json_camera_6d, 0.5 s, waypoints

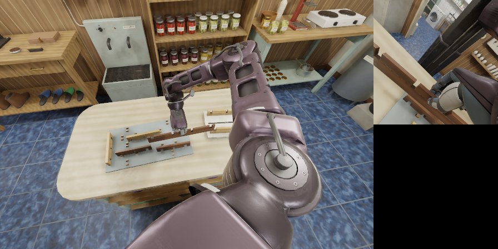R -19 28 645, -1 58 81, 24 79 -56, 3, tips 13 32 105, 19 47 106, 6 47 106, -8 34 49, -17 32 45. Base. Head -44 55. Camera 680, 0 -58 -82
{"arm": {"position": [-0.019, 0.028, 0.645], "rotation": [0.971, -0.190, 0.145, 0.239, 0.790, -0.564], "gripper": 0.003, "thumb": [0.013, 0.032, 0.105], "index": [0.019, 0.047, 0.106], "middle": [0.006, 0.047, 0.106], "ring": [-0.008, 0.034, 0.049], "little": [-0.017, 0.032, 0.045]}, "base": [0.000, 0.000, 0.000], "head": [-0.771, 0.955]}

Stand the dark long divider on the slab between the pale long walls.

{"arm": {"position": [0.043, 0.005, 0.662], "rotation": [0.950, 0.255, -0.179, -0.311, 0.773, -0.552], "gripper": 0.000, "thumb": [0.015, 0.051, 0.096], "index": [0.017, 0.036, 0.102], "middle": [0.005, 0.039, 0.101], "ring": [-0.008, 0.034, 0.049], "little": [-0.017, 0.032, 0.046]}, "base": [0.000, 0.000, 0.000], "head": [-0.769, 0.955]}
